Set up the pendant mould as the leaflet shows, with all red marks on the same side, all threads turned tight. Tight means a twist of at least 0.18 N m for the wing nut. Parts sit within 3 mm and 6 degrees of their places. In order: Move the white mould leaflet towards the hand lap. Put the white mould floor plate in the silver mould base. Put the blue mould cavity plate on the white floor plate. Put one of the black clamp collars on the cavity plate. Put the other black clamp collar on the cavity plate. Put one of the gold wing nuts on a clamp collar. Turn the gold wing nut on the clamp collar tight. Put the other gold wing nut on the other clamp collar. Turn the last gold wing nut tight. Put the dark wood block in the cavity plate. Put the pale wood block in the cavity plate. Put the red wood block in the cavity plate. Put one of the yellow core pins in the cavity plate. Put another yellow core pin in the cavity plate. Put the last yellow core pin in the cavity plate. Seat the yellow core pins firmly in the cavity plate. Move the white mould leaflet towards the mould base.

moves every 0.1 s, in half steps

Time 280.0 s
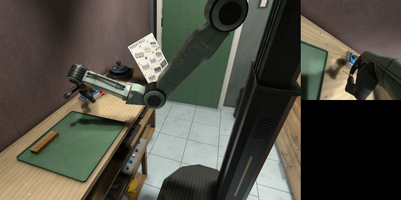C532 R414632462532591526437500578000t522541628i525568630m508553581r487550571e500601421

R495492466522442476500
R498492467525442479500
R499496471524446484500
R500500475521454487500
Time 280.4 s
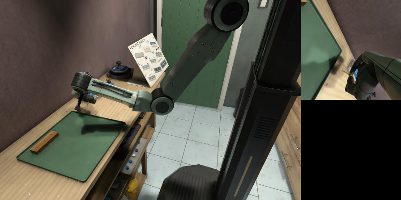C532 R413630456528579555411500545000t522541628i525568630m508553581r487550571e507606416

R500512481516468492500
R501522489511480496500
R501516496506490498500
hold
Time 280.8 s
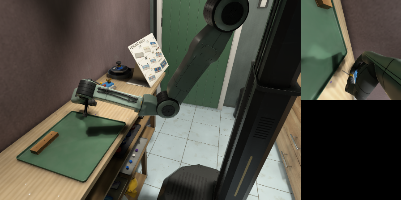C532 R413632454522574564405500532000t522541628i525568630m508553581r487550571e513609415

R500500500
hold
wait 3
R500514500
R500526500
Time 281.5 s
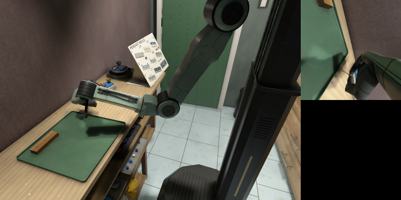C532 R413634454522574563405500533000t522541628i525568630m508553581r487550571e513609415

R502526499
R499518498
R499510496
R498504494498500501500
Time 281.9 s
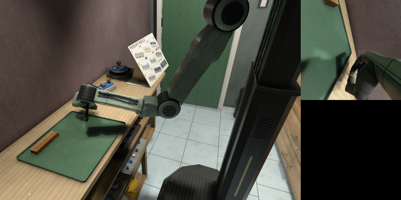C532 R412638454522574563405500533000t522541628i525568630m508553581r487550571e514609415

R498498494492500503500
R498494494489498504500
R499492496487500504500
R499494496485500505500
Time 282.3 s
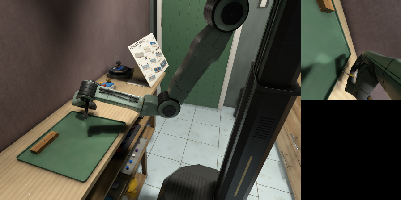C532 R412637452520580557405500532000t522541628i525567630m508553581r487550571e514609415

R498494494485500505500
R497494492485500505500
R497496492485500505500
R498496494485500505500
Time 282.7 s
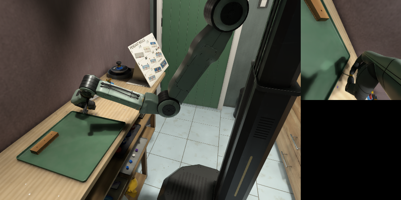C532 R411636450516587547405500532000t522541628i525567630m508553581r487550571e514609417

R498496494485500505500
R497496492485500505500
R497498492485500505500
R498498494487502504500
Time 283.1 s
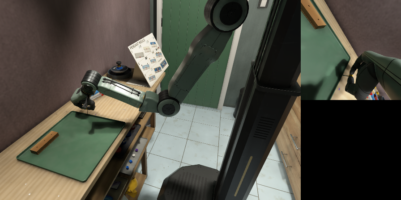C532 R411636448513592537405500532000t522541628i525567630m508553581r487550571e514609418

R498498494487502504500
R497498492485500507500
R497500492487500504500
R497500492491500503500
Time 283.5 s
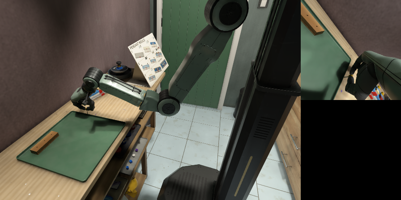C532 R410636446510596528405500533000t522541628i525568630m508553581r487550571e515610419

R497500492494500502500
R497502492
hold
R499500498
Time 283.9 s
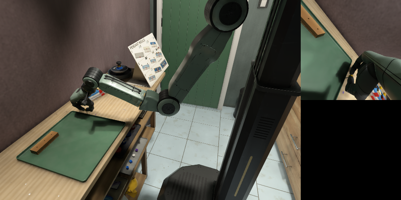C532 R409636445509596526405500533000t522541628i525568630m508553581r487550571e515610419

hold
hold
R501498504
R503494508
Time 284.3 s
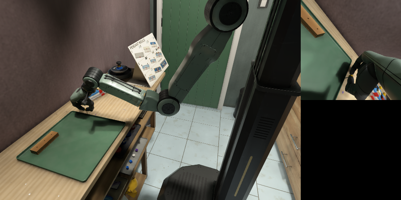C532 R410636446509596526405500533000t522541628i525568630m508553581r487550571e515610419

R505486509
R503474508
R501460504
R499446504500498500500
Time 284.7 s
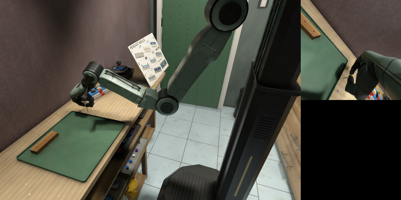C532 R410629447509596526405500532000t522541628i525568630m508553581r487550571e513609420

R497438518500492500500
R494440538502486499500
R486450574504472501500
R480464606507460502500
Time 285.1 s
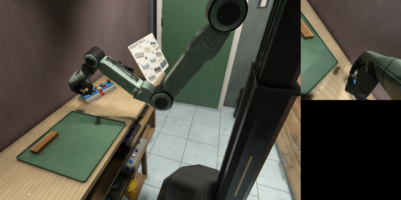C532 R408617459504595530401499516000t522541628i525568630m508553581r487550571e508606425

R480482625509454503500
R481496626508452504500
R481508622506454506500
R483516613506456506500
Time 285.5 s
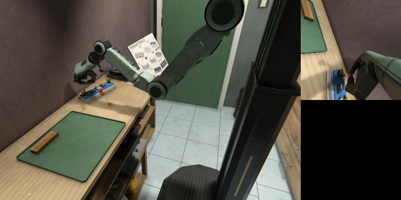C532 R402616486490593534402497481000t522541628i525568630m508553581r487550571e506602441

R489526582506468504500
R493530549503482503500
R496522520501492504500
hold
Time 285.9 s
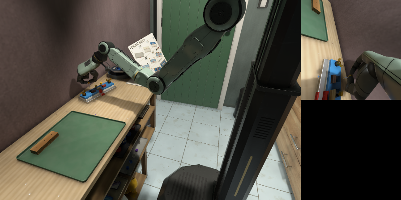C532 R401621496483592535405495468000t522541628i525568630m508553581r487550571e506599449

hold
R500500500500500500500
hold
hold
hold
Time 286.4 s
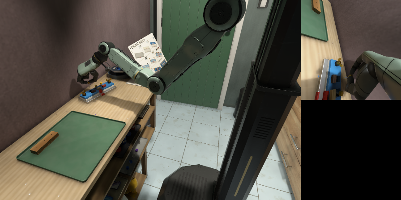C532 R401621496483592535405495468000t522541628i525568630m508553581r487550571e506599448

R505508496496498501500
R509520495494496502500
R508526497
R504528499
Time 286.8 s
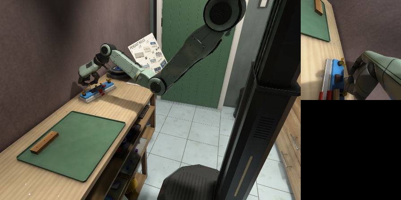C532 R402625495482593532406493467000t522541628i525568630m508553581r487550571e508600448

R501522497
R499514498
R500506500
hold
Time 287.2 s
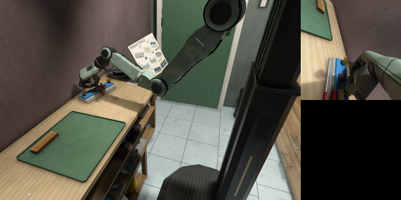C532 R402628495482593532406493467000t522541628i525568630m508553581r487550571e509601448

hold
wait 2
R500502500
R500502500500498500500
R498504501
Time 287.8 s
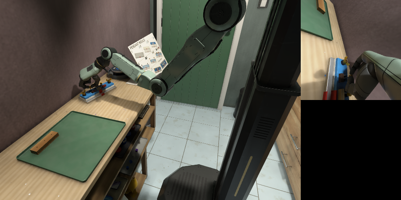C532 R402629495482593532406493466000t522541628i525568630m508553581r487550571e509601448

R497504503
R497504503
R498504501
R498504501
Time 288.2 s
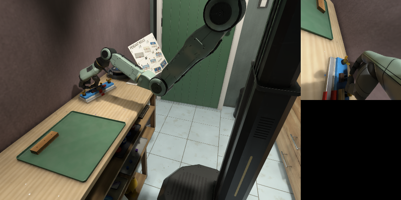C532 R401630495482593532406493466000t522541628i525568630m508553581r487550571e508601448

hold
R500502500
hold
hold
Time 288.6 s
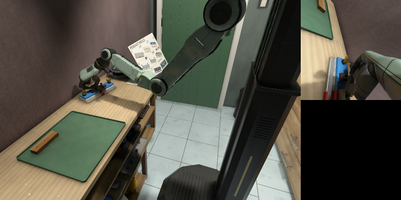C532 R401630495482593532406493466000t522541628i525568630m508553581r487550571e509601448

R500500500
hold
hold
R502504499
R501508497503500501500
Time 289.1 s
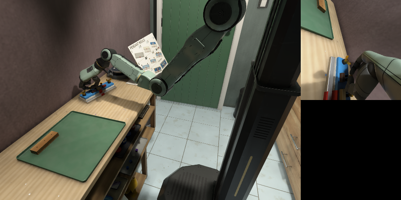C532 R401631495482593532406493466000t522541628i525568630m508553581r487550571e509601448

R503508495507500502500
R502506493506500500500
R500506494504500501500
hold
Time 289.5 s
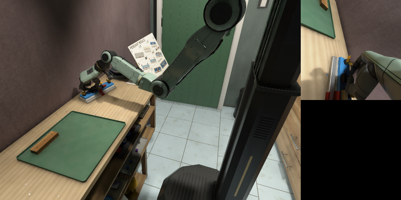C532 R401632494481591536406494466000t522541628i525568630m508553581r487550571e510603446

R501502502
R500502506
R500502506
hold
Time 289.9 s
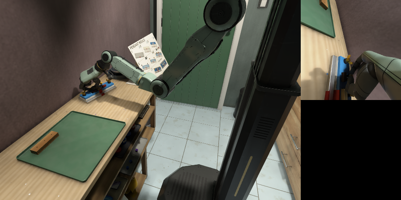C532 R402632495481591536406494465000t522541628i525568630m508553581r487550571e510602446

hold
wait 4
Rt501502500
Ri500498499m500500501r500500501
Rt501501500m500500502r500500502
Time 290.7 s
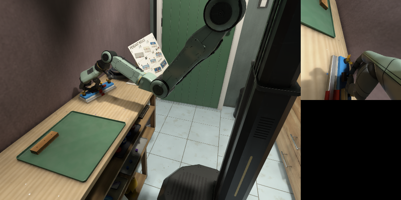C532 R402632495481591536406494465000t523541629i525568630m508553581r487550572e510602446

Ri500499500m500500503r500499503
R498500501t500501500
hold
Rt500501500m500500499r500501499
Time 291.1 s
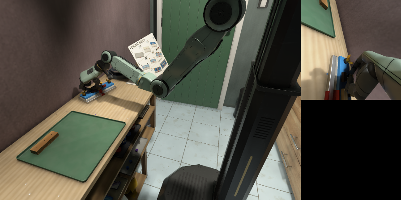C532 R401632495481591536406494465000t523541629i525568631m508552584r487549574e510602446

Rt500499500i500500499
Ri500501500
Rt500498500
Rt500498500i500502500
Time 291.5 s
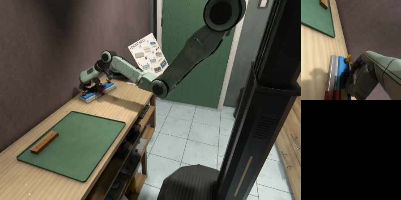C532 R401632495481591536406494465002t523540629i525569631m508552582r487550573e510602446

Rt500496500i499506500m500500503r500499503
Rt500497500i499506500m500500505r500499505
Rt500499500m500500505r500499505
Rm499500504
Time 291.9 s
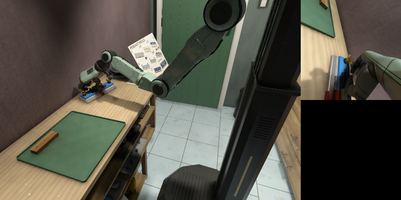C532 R401632495481591536406494465007t523537629i524575631m508552587r487549578e510602446

Rr500500502
hold
Rm500500501
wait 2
R500498500t500499500i500502500
R500494500t500498500
R500486500
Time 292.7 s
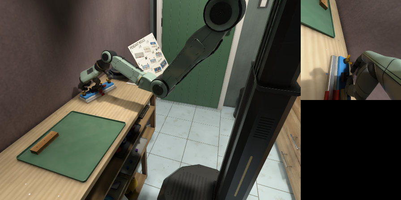C532 R401632495481591536406494465009t522537629i524577631m508552590r487549580e510602446

R500476500t500498500i500501500
R500464500
R501456504497502499500i500501500
R504462520490514495500t500496500i499504500
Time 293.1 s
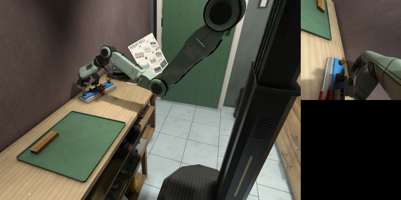C532 R401624495481592535406494466011t522535629i524578631m508552590r487549580e508601447

R509474539480528492500
R512486555469540489500
R515492565465546490500
R516494562466544492500
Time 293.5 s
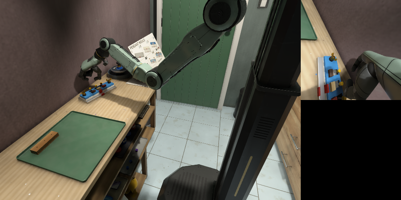C532 R405621506496598519400497494016t522531629i523581631m508552590r487549580e503594455

R514496554471540495500
R511496541479530499500
R509498527485520501500
R504498513494510500500
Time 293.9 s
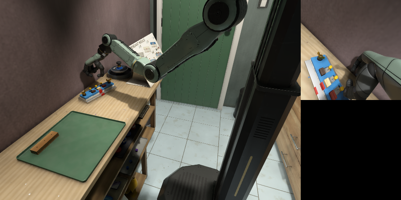C532 R407620514500600501402500518016t522531629i523581631m508552590r487549580e502589462

R501500504
hold
hold
hold
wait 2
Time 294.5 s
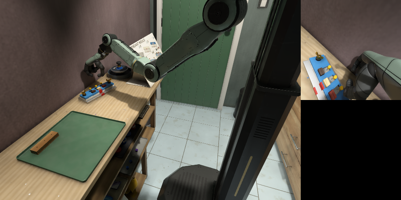C532 R408620515500600500402500520016t522531629i523581631m508552590r487549580e502589462

R507504496508486499500t500503500i501496500
R516508492518470498500t500501500i500499499m500500499
R524514490527458499500i500499499r500500499
R527514491532452500500t500502500i500498500m500501500r500499500
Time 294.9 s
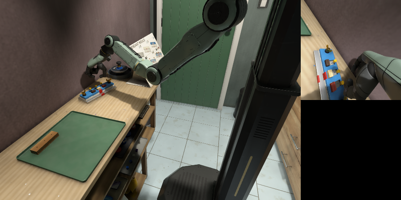C532 R411622514498599516400499495014t522533629i523580630m508552589r487549579e504592460

R523512492526458502500t500499500i500499500
R515508495518472503500t500499500m500500499r500500499
R508506497508486499500t500502500i500499500m500500501r500500501
R502502499502496499500t500501500i500499500m500499500r500501500
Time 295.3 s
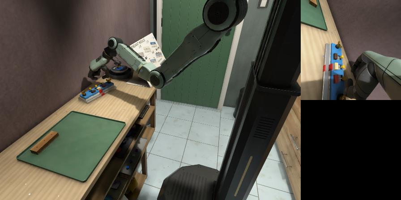C532 R414624514493596527403500477013t522534629i523578630m508552589r487548579e508596458

Rm500500499r500500499
Rt500502500i500499500m500500501r500500501
Rt500501500m500501500r500499500
Rm500500501r500500501
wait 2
R501520504i500499500
R501538508t500502499i500497499m500500498r500500498
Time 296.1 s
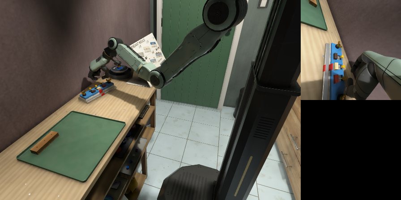C532 R414625514494596527403500477011t522535629i523577630m508552590r487548580e509596458

R500542506t500500499i500499500m500501500r500500499
R499534503t500501500m500500501r500500501
R500520500r500500501
hold
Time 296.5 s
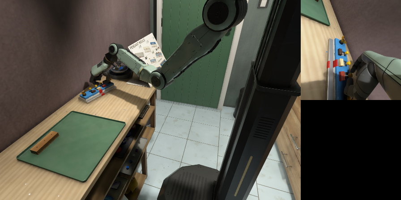C532 R414633515494596527403500477009t522536628i523576630m508552590r487548580e510597458

hold
Rt500501500i500498500
Rt500504500i501495500
hold
Rt500503500i501495500
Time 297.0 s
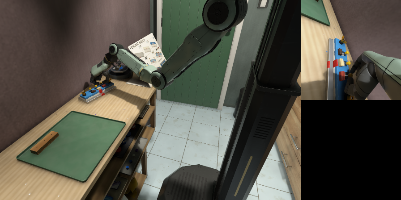C532 R414633515493596527403500477004t523539628i524572631m508552590r487548580e510597458

Ri500495500
Rt500501500i500495500
Rt500499500i500500499
Rt500501498i500499498m500500497r500500498
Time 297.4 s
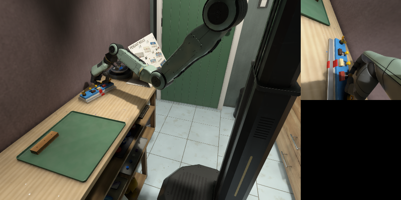C532 R414633515493596527403500477002t522540629i524569631m508552590r487548580e510597458

Rm500499496r500500496
Rt500503499i500497500
Rm500500496r500500496
Rm500500496r500500497
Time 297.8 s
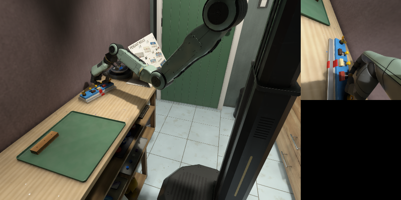C532 R414633515493596527403500477001t522540628i524568630m508552585r487548575e510597458

Rt500503499m500500496r500501497
R501500497i500497499m500501497r500501498
R503496495498500507500r500501498
R502492493496500514500
